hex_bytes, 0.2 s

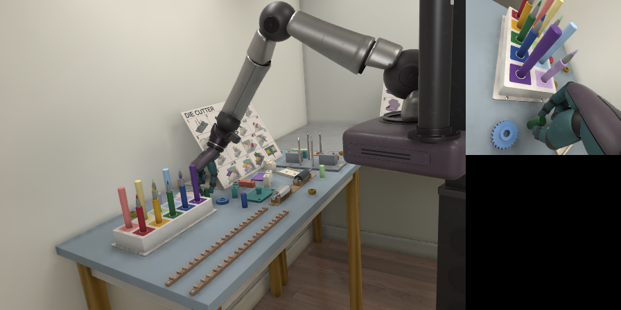R -131 380 1076, 0 100 0, -91 0 -41, 6, tips 15 31 124, 16 60 126, 6 44 74, -10 40 66, -22 39 59. Base. Camera 420, -3 25 97, 99 11 0

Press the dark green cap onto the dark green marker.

800800800800800800FFF80B8437EB8097C77DF8018067EA8007FF7E880B8077EB800800800
